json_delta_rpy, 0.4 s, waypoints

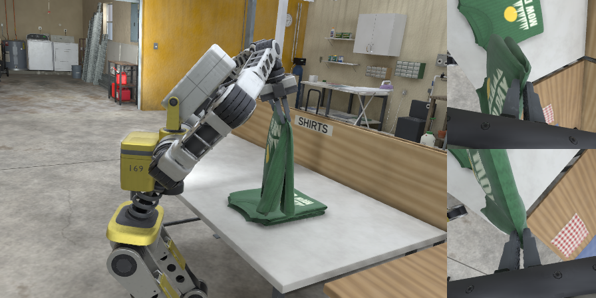R 387 -105 1248, 37 0 -93, 93 -3 37, 7. L 388 108 1248, 37 0 -93, 93 -3 37, 8. Base. Camera 169 -1271 1465, 3 96 -27, 100 -1 8

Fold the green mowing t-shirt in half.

{"right": {"position": {"x": -0.7, "y": -0.3, "z": 0.5}, "rotation": {"roll": 0.1, "pitch": -0.1, "yaw": 0.1}, "grip": 0.04}, "left": {"position": {"x": -0.7, "y": -0.4, "z": 0.6}, "rotation": {"roll": 0.0, "pitch": 0.0, "yaw": 0.1}, "grip": 0.05}, "base": {"forward": 15.6, "left": 2.3, "turn_left": 12.4}}
